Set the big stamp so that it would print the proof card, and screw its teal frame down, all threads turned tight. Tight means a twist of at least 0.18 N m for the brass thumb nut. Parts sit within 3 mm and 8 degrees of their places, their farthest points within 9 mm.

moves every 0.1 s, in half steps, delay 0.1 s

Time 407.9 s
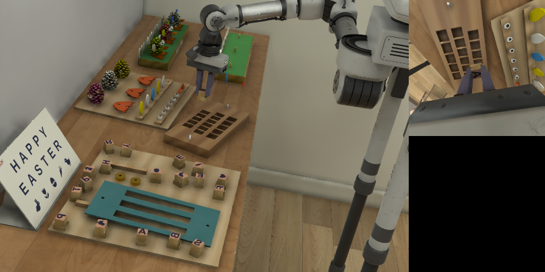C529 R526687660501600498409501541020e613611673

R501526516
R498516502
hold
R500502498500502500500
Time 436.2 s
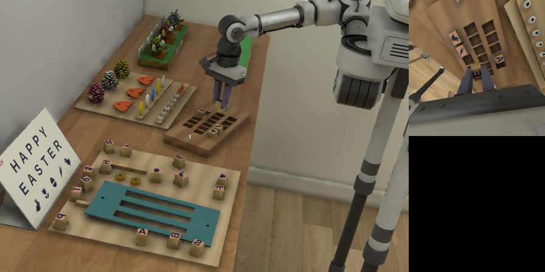C529 R540689653500600499419500559020e626613673

R508540547500482500500
R503542524
R500532508502498500500
R500516500
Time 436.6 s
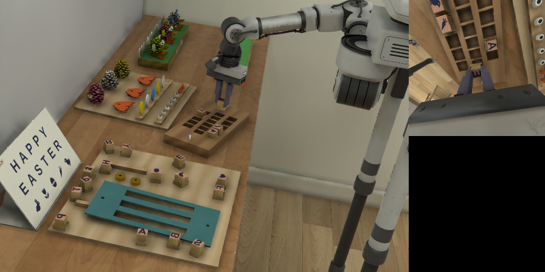C529 R542696666500600499411500546020e630618673

hold
R500500498
hold
hold
hold
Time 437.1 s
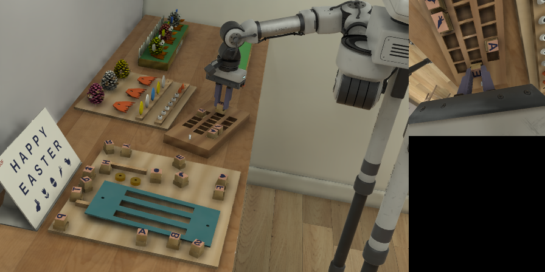C529 R541698665500600500411500546020e629619674

hold
R498506500
R498514500500498500500
R498520500
R500522500
R500520500
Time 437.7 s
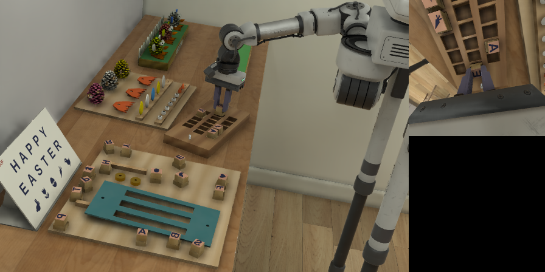C529 R541701665500600500411500545020e628620674

R500516500
hold
hold
R500502500500500500510
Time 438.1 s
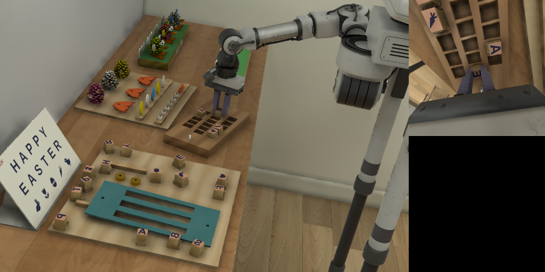C529 R541704665500600500411500545020e628622674

hold
hold
hold
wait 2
R500498500
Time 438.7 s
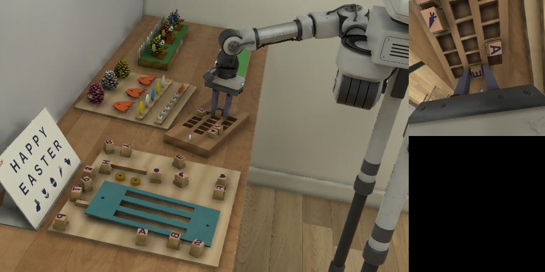C529 R541704666500600500411500545030e628622674

R500486500
R500472498
R497454484500504500500
R491444467500508500500
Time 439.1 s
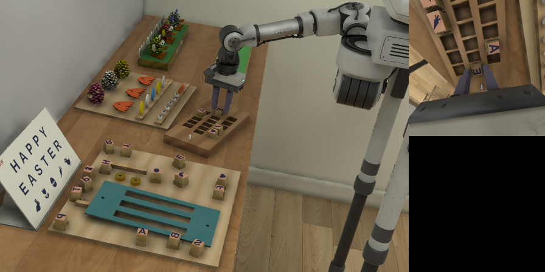C529 R541700665500600500411500546030e628620674

R480460435500514500500e473480500
R469484404500520500500e452492504
R464498389500522500500
R463500383500524500500
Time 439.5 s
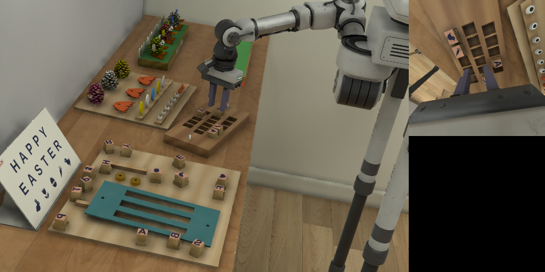C529 R536693649500600500417500556030e623616674

R464500381498524500500
R464500381498524500500
R464500381500526500500
R464502381500526500500
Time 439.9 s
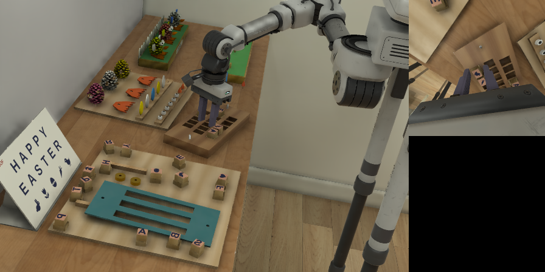C529 R529693623500600500429500570030e604614673

R464502381498526500500
R462500381498526500500
R462500381500524500500
R464500381500524500500
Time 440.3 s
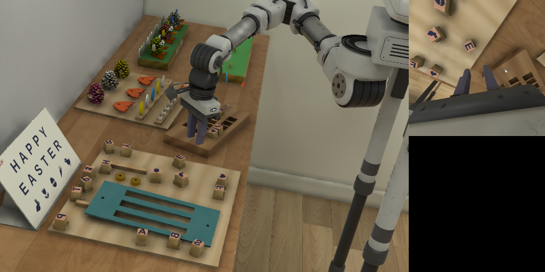C529 R521693597501600500443500583030e579613666

R464500381498526500500
R464500381498526502500
R464502381500524502500e404512416
R464500381500524500500
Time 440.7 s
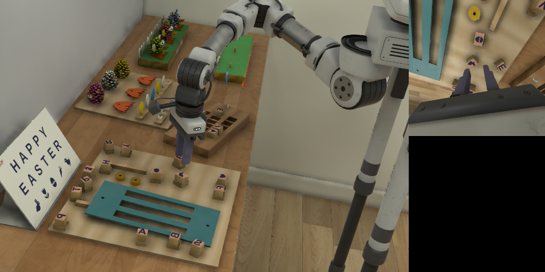C529 R513693571500600501460500592030e555613651

R464500381498526500500
R464500381498526502500
R464500381500524502500
R465500383500524500500
